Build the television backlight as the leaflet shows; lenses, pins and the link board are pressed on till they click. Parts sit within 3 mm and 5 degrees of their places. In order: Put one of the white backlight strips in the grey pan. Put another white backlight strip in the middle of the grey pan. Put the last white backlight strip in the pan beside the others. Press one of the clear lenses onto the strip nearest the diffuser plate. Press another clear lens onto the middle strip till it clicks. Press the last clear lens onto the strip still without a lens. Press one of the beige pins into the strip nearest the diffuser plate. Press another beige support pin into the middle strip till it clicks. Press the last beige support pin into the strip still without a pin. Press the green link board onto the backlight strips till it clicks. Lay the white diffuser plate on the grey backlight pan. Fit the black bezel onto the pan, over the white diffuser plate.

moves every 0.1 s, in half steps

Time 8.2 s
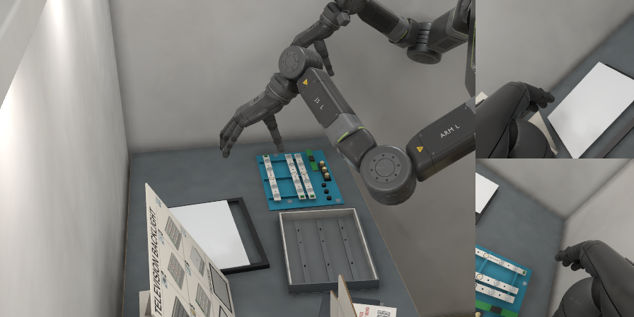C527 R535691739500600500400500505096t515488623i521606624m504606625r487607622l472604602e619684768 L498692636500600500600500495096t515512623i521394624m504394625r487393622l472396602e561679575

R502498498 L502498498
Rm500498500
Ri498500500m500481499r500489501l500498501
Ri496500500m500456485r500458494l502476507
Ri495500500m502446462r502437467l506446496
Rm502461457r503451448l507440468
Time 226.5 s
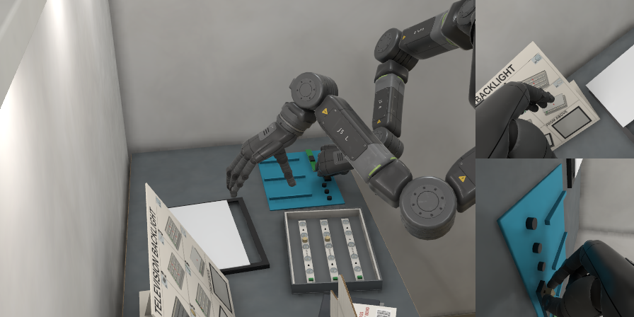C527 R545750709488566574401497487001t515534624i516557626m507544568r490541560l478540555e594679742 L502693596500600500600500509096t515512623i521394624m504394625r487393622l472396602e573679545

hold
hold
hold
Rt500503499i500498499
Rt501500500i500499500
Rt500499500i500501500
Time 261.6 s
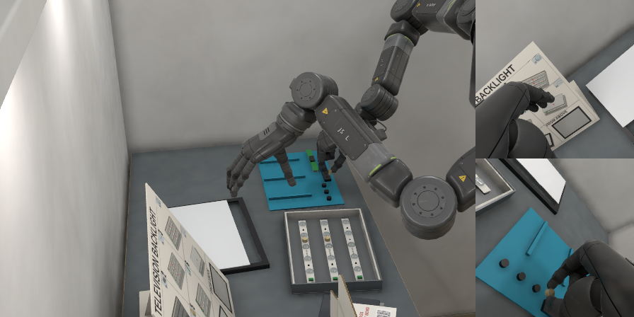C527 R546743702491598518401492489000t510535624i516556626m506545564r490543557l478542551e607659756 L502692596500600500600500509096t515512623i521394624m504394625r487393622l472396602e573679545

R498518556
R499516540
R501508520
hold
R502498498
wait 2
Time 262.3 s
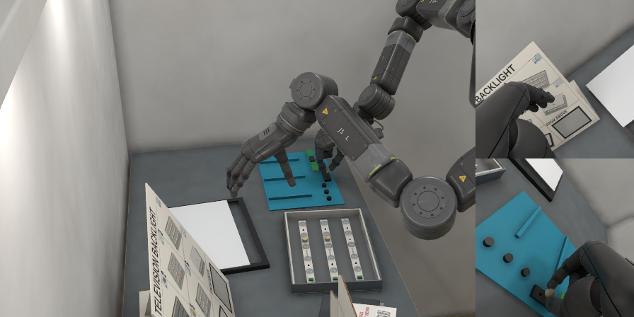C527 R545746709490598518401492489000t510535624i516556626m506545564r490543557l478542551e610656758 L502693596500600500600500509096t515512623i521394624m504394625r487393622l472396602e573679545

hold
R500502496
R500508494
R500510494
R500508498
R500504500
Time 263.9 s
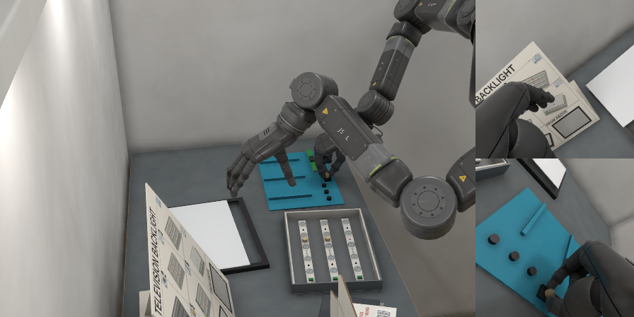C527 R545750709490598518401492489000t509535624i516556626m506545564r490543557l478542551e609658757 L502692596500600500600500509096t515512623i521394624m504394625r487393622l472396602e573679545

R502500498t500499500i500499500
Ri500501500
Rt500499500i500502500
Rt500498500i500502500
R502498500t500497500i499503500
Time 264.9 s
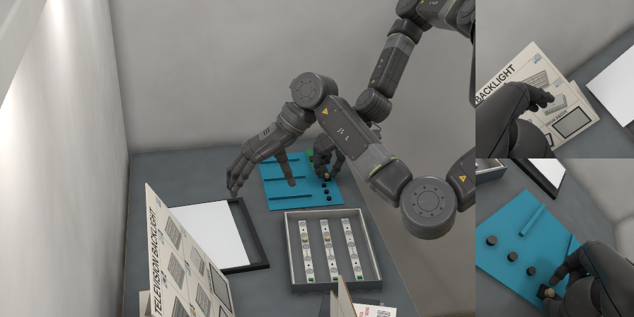C527 R545750709492599511401493489008t513530625i515563626m506544569r490541562l478540555e610656758 L502693596500600500600500509096t515512623i521394624m504394625r487393622l472396602e573679545

R502494504484500497500m500499504r500500502l500500502
R502496504486500497500m500499504
R502498502488500499500r500500502
R502498500492500499500r500500502l500500502
hold
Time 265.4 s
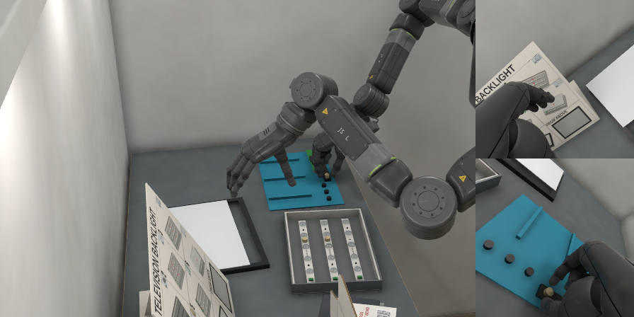C527 R545750710494600500401494490008t515530624i515563626m506544574r490541564l478540558e613653759 L502692596500600500600500509096t515512623i521394624m504394625r487393622l472396602e573679545

Rr500500502
Rr500499501l501500501
hold
Rt500505500i500494500l501499501
hold
Rt500505500i501493500
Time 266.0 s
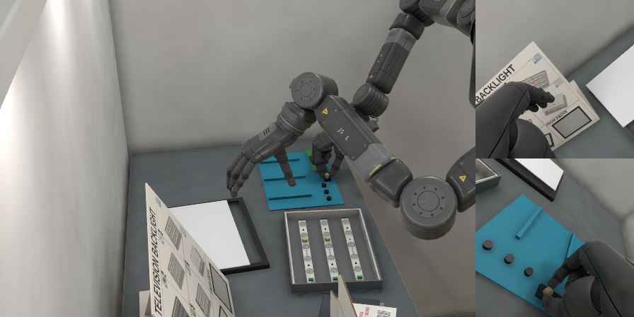C527 R545750710494600499401494490002t515534625i516559626m506544574r490540566l479539560e613653759 L502693596500600500600500509096t515512623i521394624m504394625r487393622l472396602e573679545

Ri501493500
Rt501506498i501493498l500500499
Rt501512496i502488495m500500497r500500497l500500498
Rt502517494i503485493l501500497
Rm500500497r500500497
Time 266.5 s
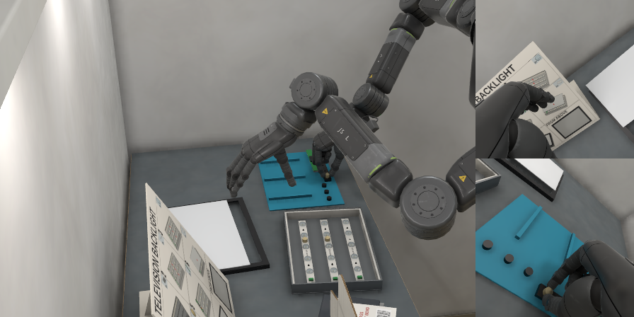C527 R545750710494600499401494490000t515535624i516556626m506544571r490540563l479539557e613653759 L502693596500600500600500509096t515512623i521394624m504394625r487393622l472396602e573679545

Rt502517494i503484494m500500497r500500497l501500497
Rt502514496i502486495m500500497r500500497
Rt502509498i501491497m500500497r500500497l500500498
Rt502508498i500491497m500500497r500500497l500500498
Rm500500497
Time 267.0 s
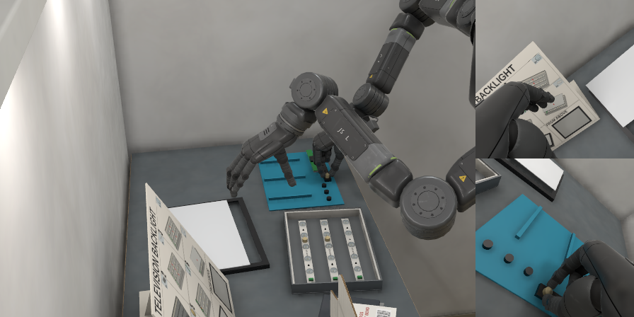C527 R545750710494600499401494490000t515535625i516557626m507544566r491539559l479539554e613653759 L502693596500600500600500509096t515512623i521394624m504394625r487393622l472396602e573679545

Rm500500497r499501498l500501498
hold
hold
Rt501505499i501496499
Rt499500500i500499500m500500501r500500501l500499501
Rt500499500i500501500
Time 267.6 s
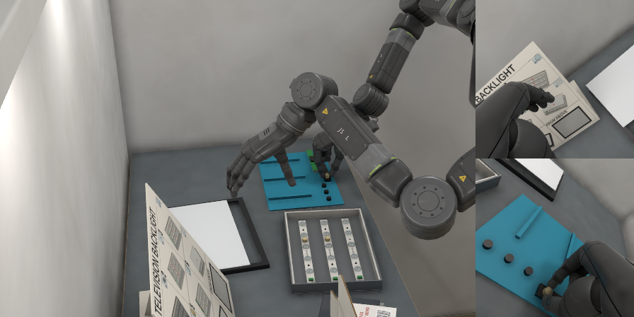C527 R545750710494600499401494490002t514534625i516558626m507544565r490540558l478539553e613653759 L502693596500600500600500509096t515512623i521394624m504394625r487393622l472396602e573679545

Rt500498500i499501500
Rt501498500i500502500
Rt501497500i500503500
Rt500497500i499504500
Rt500499499i499503499m500499503r500500502l500500503
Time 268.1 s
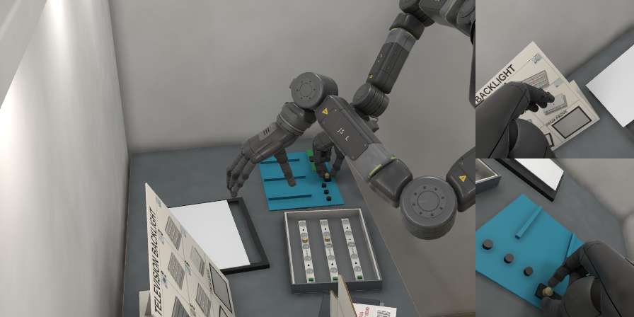C527 R545750710494600499401494490008t515530625i515561626m507544565r490540559l478539553e613653759 L502693596500600500600500509096t515512623i521394624m504394625r487393622l472396602e573679545

Rm500498504r500498503l501500503
Rt500501500m500498504r500501504l501499503
Rm500499504r500501504l501500502
Rm500500502r500501504l500500502
Rm500500502r500500502
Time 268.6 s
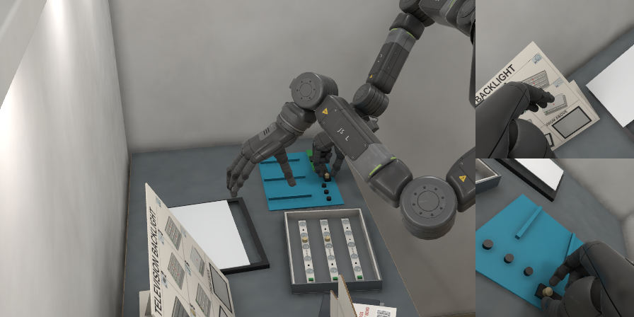C527 R545750710494600499401494490006t515531625i515563625m507542571r490540565l479539558e613653759 L502693596500600500600500509096t515512623i521394624m504394625r487393622l472396602e573679545

R500498496m500501502r500500502l500500502
hold
Ri500499500
R502496496m499501502
hold
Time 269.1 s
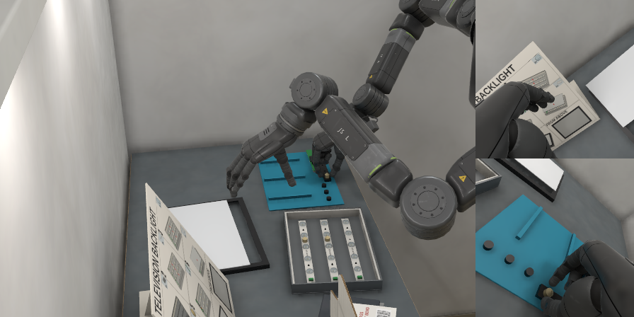C527 R545750709494600499401494490006t515531625i515562625m506543574r490540566l479539559e612653759 L502693596500600500600500509096t515512623i521394624m504394625r487393622l472396602e573679545

hold
hold
R502498500
hold
hold
R502498500
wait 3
Rt500506500i500496500
hold
R502498496t500506500i500495500
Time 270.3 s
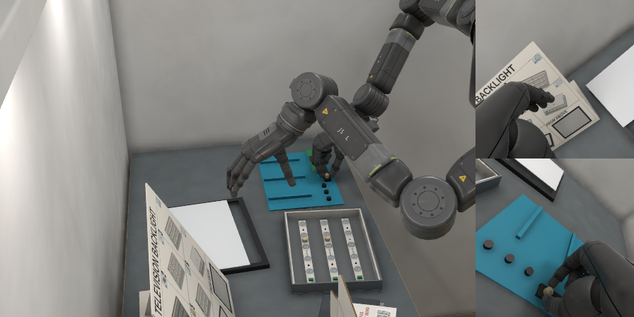C527 R545750710494600499401494490003t515534625i516560625m506544575r490540566l479539559e613653759 L502693596500600500600500509096t515512623i521394624m504394625r487393622l472396602e573679545

Rt500502499i500499499
Rt501508497i501493497m500500498r500500499l500501499
Rt502514495i503487495m500500497r500500497l501500497
Rt502518493i503484494l501500497
Rt502517494m500500497r500500497l501501497
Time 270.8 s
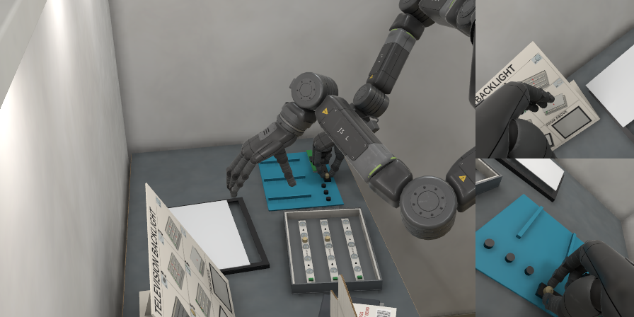C527 R545750710494600499401494490000t515536624i517558625m506544572r490540564l479539558e612653759 L502693596500600500600500509096t515512623i521394624m504394625r487393622l472396602e573679545

Rm500500497r500500497l501501497
Ri502484494m500500497r500500497
Rt502513495i502487495m500500497r500500497l500500498
Rt502508498i501492498m500500497r500500497l500500498
Rt501507498i500494498m500500497
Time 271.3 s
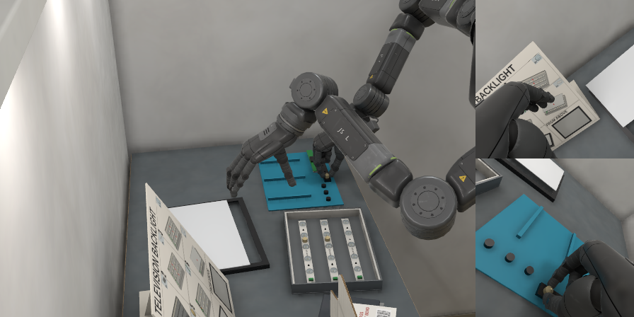C527 R545750709494600499401494490000t515537624i517558625m506544567r490540559l479540553e612654759 L502693596500600500600500509096t515512623i521394624m504394625r487393622l472396602e573679545

Rt501507498i500493498m500500497r500501498l500501499
Rm500500497
Rm500501498r499501499l500501499
hold
hold
Rt501504499i501496499
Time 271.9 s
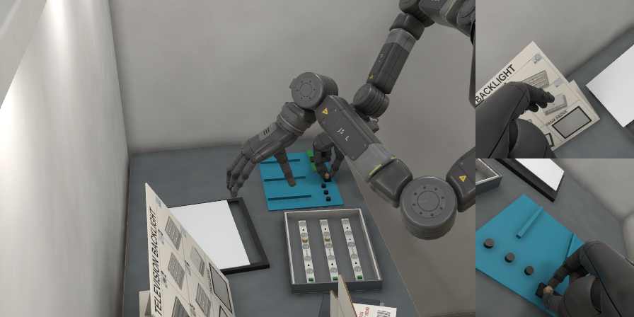C527 R545750709494600499401494490001t515536624i516558625m506545564r490541557l479541552e612654759 L502693596500600500600500509096t515512623i521394624m504394625r487393622l472396602e573679545

Rt500499500i500499500r501500500
Ri500501500
Rt500499500i500502500m500499500
Rt500498500i499503500
hold
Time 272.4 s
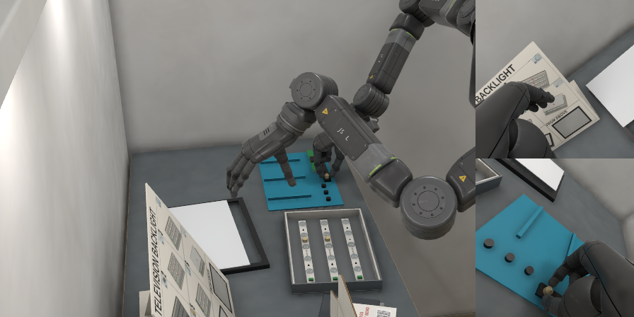C527 R545750710494600499401494490004t515533625i515561626m506544564r491541557l479541551e612653759 L502693596500600500600500509096t515512623i521394624m504394625r487393622l472396602e573679545

Rt500497500m500500502r499499502l500499502
Rr500498503l500499504
Rm500499507r500499506l500499503
Rm500500505l500499505
Rm500500504
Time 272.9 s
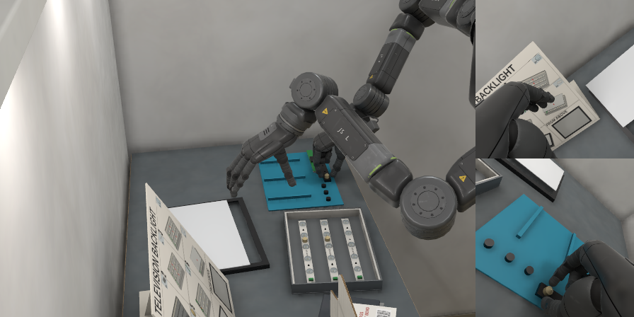C527 R545750710494600499401494490007t515531624i515562626m506543570r491539563l478540556e612653759 L502693596500600500600500509096t515512623i521394624m504394625r487393622l472396602e573679545

Rm500501503r500500502l500499503
Rm500500502
Rm500500502r499500502l501500501
R500498498m500500502
Rr500501501
R500498496
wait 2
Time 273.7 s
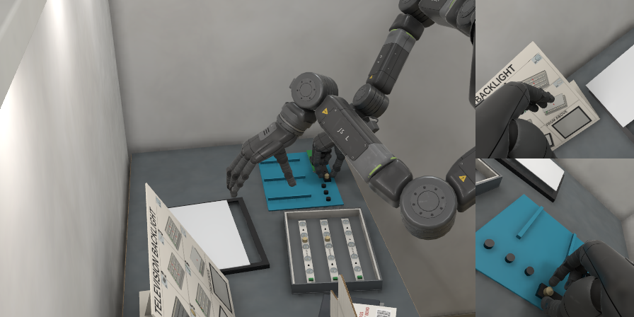C527 R545750709494600499401494490007t515531624i515562626m506544574r490540566l479539559e612654759 L502693596500600500600500509096t515512623i521394624m504394625r487393622l472396602e573679545

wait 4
R500496496
hold
hold
R502498498
hold
hold
Rt500505500i501494500
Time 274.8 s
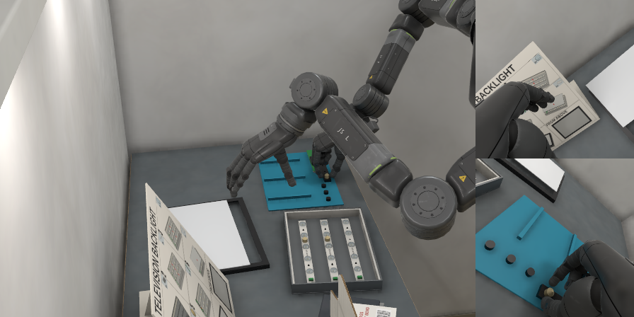C527 R545750709494600499401494490007t515531624i515562626m506544574r490540566l479539559e612654759 L502693596500600500600500509096t515512623i521394624m504394625r487393622l472396602e573679545

hold
Rt500505500i501494500
Rt500502499i500497499
Rt501508497i501491497m500500499r500500499l500500499
Rt501514495i502486494m500500497r500500497l500500497
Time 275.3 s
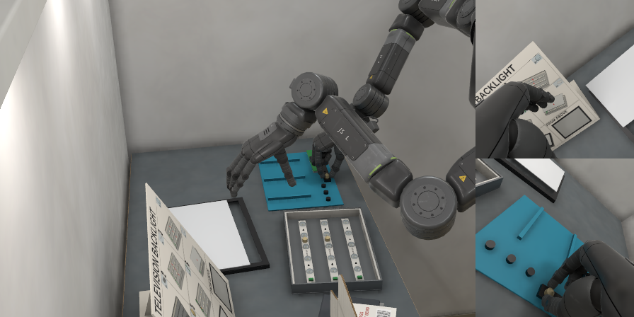C527 R545750709494600499401494490001t515534624i516557626m506544574r490540566l479539559e612654759 L502693596500600500600500509096t515512623i521394624m504394625r487393622l472396602e573679545

Rt502518494i503483493
Rm500500497r500500497l501500497
Rm500500497r500500497
Rm500500497l501501498
Rm500500497r500500497l500500498
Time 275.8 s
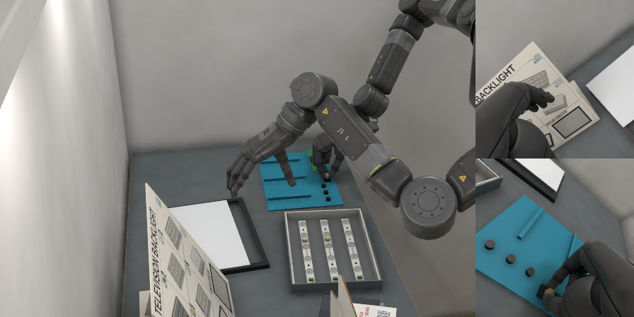C527 R545750709494600499401494490000t515535624i516556625m507544568r491540560l479540554e612654759 L502693596500600500600500509096t515512623i521394624m504394625r487393622l472396602e573679545

hold
Rm500500497r499500497l500500498
hold
Rm500500497r500501498
Rl500501499
hold
Rm500501499r499501499l500501499
hold
Rt502513496i502488496
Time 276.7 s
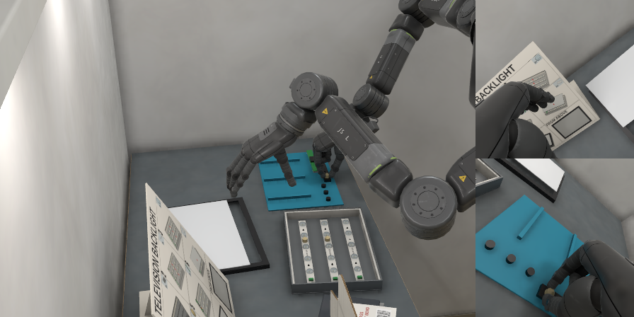C527 R545750709494600499401494490001t515535624i516556625m507545563r490541556l478541551e612654759 L502693596500600500600500509096t515512623i521394624m504394625r487393622l472396602e573679545

Rt501505499i501496499m500499500r501500500
Rt500499500i500501500
Rt500499500
Rt500498500i500501500
Rt500498500i500502500
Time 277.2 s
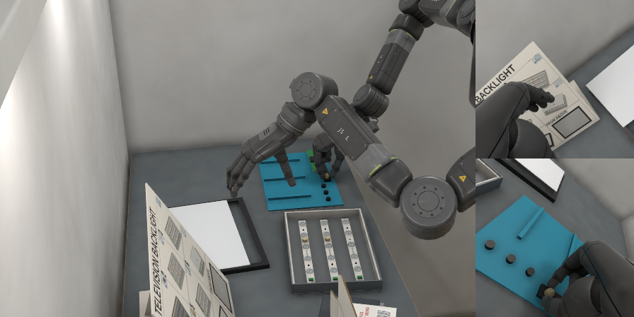C527 R545750709494600499401494490004t515532625i516558626m507544563r491541557l478541551e612654759 L502693596500600500600500509096t515512623i521394624m504394625r487393622l472396602e573679545

Rt500497500i499503500
Rt500498500m500500502r500499501l500499501
Ri499502500m500500504r499500504l501498503
Rt500501500m500499504r499499504l500499505
Ri500501500m500499507r499499506
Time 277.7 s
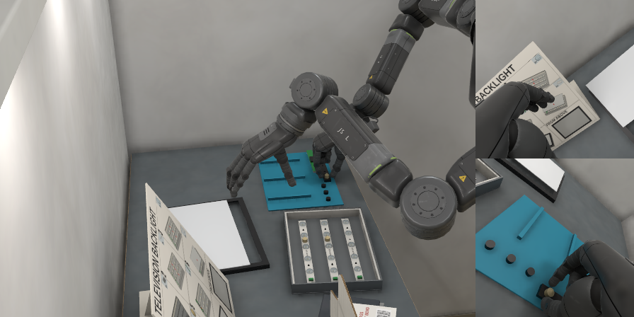C527 R545750709494600499401494490007t515531625i515562626m507544567r490540561l478539555e612654759 L502693596500600500600500509096t515512623i521394624m504394625r487393622l472396602e573679545

Rl500500502
Rm499500505r500501503l500500502
Rr500500502
Rm500500502r500500502l501500502
Rl501500502
hold
R502496500
hold
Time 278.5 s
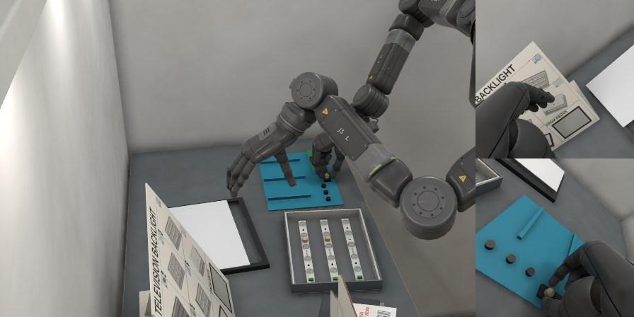C527 R545750709494600499401494490006t515531625i515562626m507543574r490540566l479539559e612654759 L502693596500600500600500509096t515512623i521394624m504394625r487393622l472396602e573679545

hold
hold
Rt500506500i500494500
hold
Rt500506500i501493500
Rt501504499i501495499
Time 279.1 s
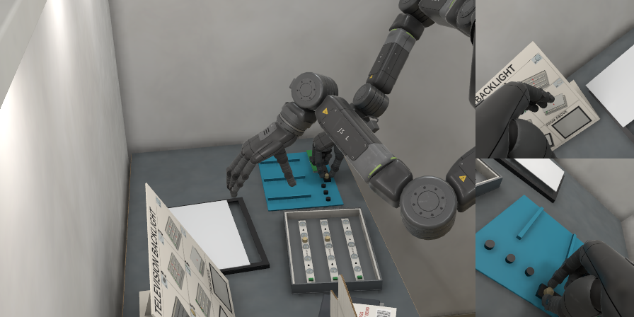C527 R545749709494600499401494490001t515535625i516558627m507543574r490540566l479539559e612654759 L502692596500600500600500509096t515512623i521394624m504394625r487393622l472396602e573679545

Rt501510496i502489496m500500498r500501498l500500499
Rt502517494i503484493m500500497r500500497l500500497
Rt502519493i503483493m500500497r500500497
Ri503483493m500500497r500500497l501501497
Rm500500497r500500497
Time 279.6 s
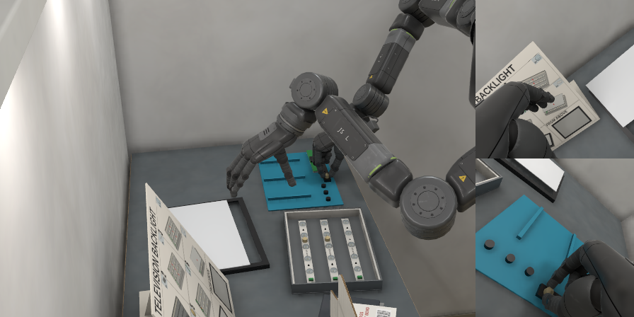C527 R545749709494600499401494490000t515536624i517557626m507543570r490540562l479540556e612654759 L502693596500600500600500509096t515512623i521394624m504394625r487393622l472396602e573679545

Rm500500497r500500497l501501498
hold
Rm500500497r500501497l500500498
hold
Rm500500497r500501498l500500498
hold
Rm500501498r500501498l500501499
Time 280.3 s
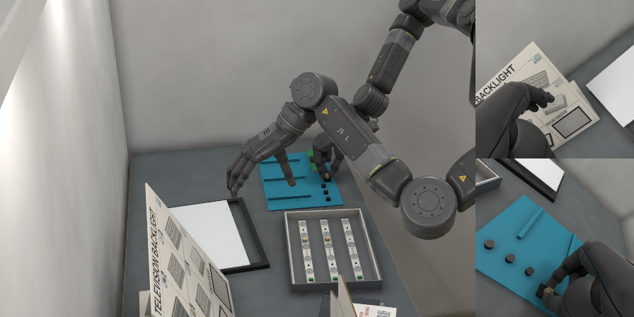C527 R545749709494600499401494490000t515536624i517557626m507544564r490541557l478541552e612654759 L502693596500600500600500509096t515512623i521394624m504394625r487393622l472396602e573679545

hold
R500496498
R502480498t503518493m500501499r499501499
R503462492
R504456466500502500500
R507464436
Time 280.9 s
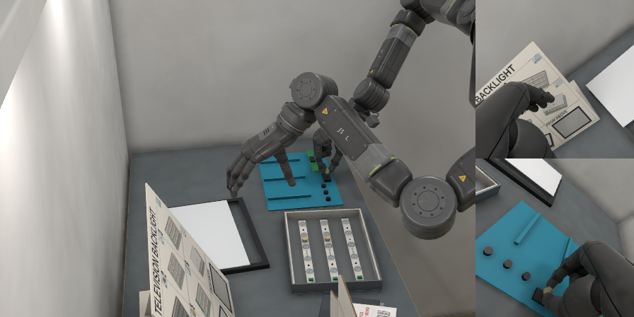C527 R545744707494600499401494491000t515536624i517557626m507545563r490543556l478542551e613652759 L502692596500600500600500509096t515512623i521394624m504394625r487393622l472396602e573679545

R509478404500504500500e459532485
R510490390
R511498382500504500500
R513500385500504500500
R513498383500504500500
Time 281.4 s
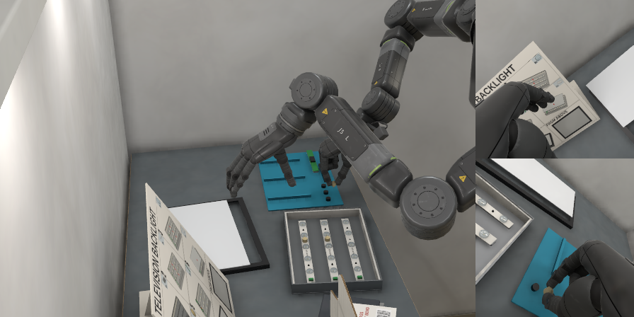C527 R547742682494600499400494494000t515536624i517557626m507545563r490543556l478542551e601664752 L502693596500600500600500509096t515512623i521394624m504394625r487393622l472396602e573679545

R513498383500504500500e431578433
R511498382e432576421
R511498384502504500500e434572413
R513498383502504500500e441572401
R512498387500504500500e447566398
